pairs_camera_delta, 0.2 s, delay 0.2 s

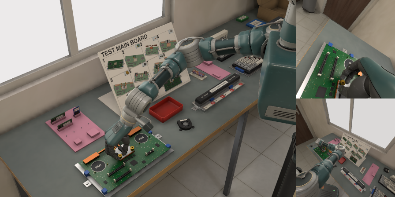R -102 202 1263, 8 74 66, -88 37 -31, 10, tips 17 35 125, 24 61 126, 6 58 125, -10 42 56, -22 42 51. Base. Camera 1802, 0 -78 -63

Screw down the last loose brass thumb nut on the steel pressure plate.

position x=+0 y=-2 z=-2 rotation rx=-0.2 ry=-30.5 rz=-24.7 grip=+6 thumb thumb_x=+0 thumb_y=-3 thumb_z=+0 index index_x=-1 index_y=+3 index_z=-1 middle middle_x=+0 middle_y=+3 middle_z=+0 ring ring_x=+0 ring_y=+0 ring_z=+0 little little_x=+1 little_y=-1 little_z=+0 | base forward=+0 left=+0 turn_left=+0.0
